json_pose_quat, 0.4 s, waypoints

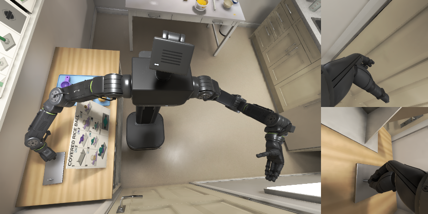R 316 -643 58, 12 -33 -94, 65 74 -18, 0, tips 13 36 103, 20 39 104, 6 41 104, -8 33 49, -18 33 45. L 454 365 609, 48 -88 -3, -86 -47 20, 81, tips 13 10 103, 18 -89 104, 3 -89 105, -11 -90 102, -24 -88 86. Base. Camera 427 -122 1161, -37 17 -92, 7 99 15
{"right": {"position": [0.316, -0.643, 0.058], "rotation": [0.114, 0.333, 0.926, -0.136], "gripper": 0.000, "thumb": [0.013, 0.036, 0.103], "index": [0.020, 0.039, 0.104], "middle": [0.006, 0.041, 0.104], "ring": [-0.008, 0.033, 0.049], "little": [-0.018, 0.033, 0.045]}, "left": {"position": [0.454, 0.365, 0.609], "rotation": [0.415, 0.649, -0.304, 0.560], "gripper": 0.081, "thumb": [0.013, 0.010, 0.103], "index": [0.018, -0.089, 0.104], "middle": [0.003, -0.089, 0.105], "ring": [-0.011, -0.090, 0.102], "little": [-0.024, -0.088, 0.086]}, "base": [0.000, 0.000, 0.000]}

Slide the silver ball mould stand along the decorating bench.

{"right": {"position": [0.311, -0.641, 0.058], "rotation": [0.115, 0.332, 0.926, -0.136], "thumb": [0.015, 0.058, 0.093], "index": [0.016, 0.029, 0.099], "middle": [0.004, 0.032, 0.098], "ring": [-0.008, 0.034, 0.048], "little": [-0.018, 0.034, 0.044]}, "left": {"position": [0.449, 0.367, 0.610], "rotation": [0.415, 0.648, -0.304, 0.561]}, "base": [-0.067, 0.000, -0.003]}
